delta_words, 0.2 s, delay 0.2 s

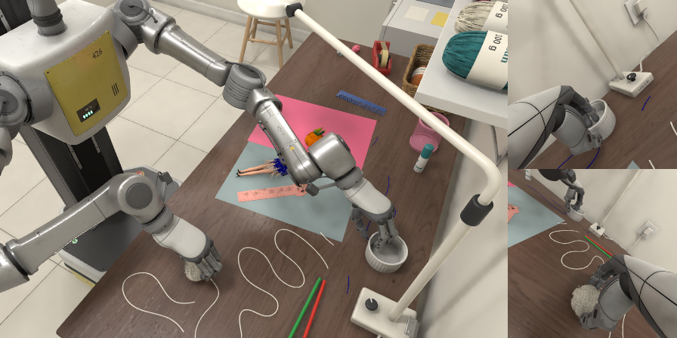R -124 784 404, 0 100 0, 89 0 -45, 54, tips 13 15 134, 25 84 136, 6 86 136, -11 80 132. L 283 789 468, 21 96 -18, -72 28 64, 22, tips 15 -31 134, 26 -70 135, 7 -69 135, -11 -43 71. Camera 833, 0 76 65, 100 0 0

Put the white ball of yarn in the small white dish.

R right 1 up 13 close 16t500508500i499495500m500497499r500499500 L left 11 up 50 away 36 tipaway 1 ccw 3 tipleft 1 open 1t500500500i500499500m500500500r500500500
